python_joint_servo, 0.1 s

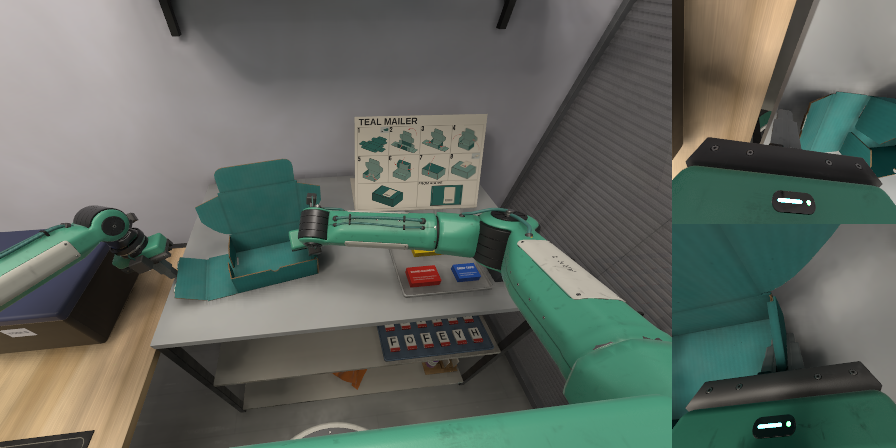R joints 67 18 -90 92 40 -71 71, 642 21 20, 50 11 -86, 19 -98 -2, 9. L joints 51 62 -62 94 84 -75 38, 573 386 27, 4 -24 -97, 20 -95 25, 0. Torso joints 633. Base. Head -6 46. Camera 130 -7 626, 69 -7 -72, -10 -100 0
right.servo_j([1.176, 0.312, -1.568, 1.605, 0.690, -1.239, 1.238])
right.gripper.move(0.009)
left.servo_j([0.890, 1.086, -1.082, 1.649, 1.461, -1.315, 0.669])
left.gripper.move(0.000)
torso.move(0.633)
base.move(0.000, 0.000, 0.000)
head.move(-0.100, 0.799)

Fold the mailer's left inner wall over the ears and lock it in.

right.servo_j([1.150, 0.329, -1.584, 1.635, 0.589, -1.211, 1.290])
left.servo_j([0.892, 1.087, -1.081, 1.651, 1.462, -1.318, 0.670])
torso.move(0.631)
head.move(-0.098, 0.799)
